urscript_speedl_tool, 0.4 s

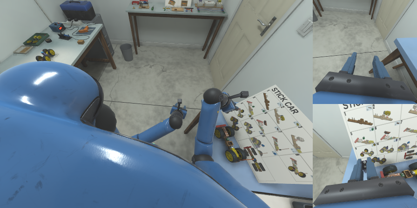R 430 506 282, 82 57 9, 11 0 -99, 15. L 173 658 366, 32 58 75, 92 0 -39, 49. Base. Camera 1477, 0 86 51, 100 0 0

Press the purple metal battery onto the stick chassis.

speedl(in_tool([0.000, 0.000, 0.000, 0.00, 0.00, 0.00]), a=5) # right
rq_move(254) # right
speedl(in_tool([0.000, 0.000, 0.000, 0.00, 0.00, 0.00]), a=5) # left
rq_move(123) # left
set_base([-0.191, -0.109, 0.055])
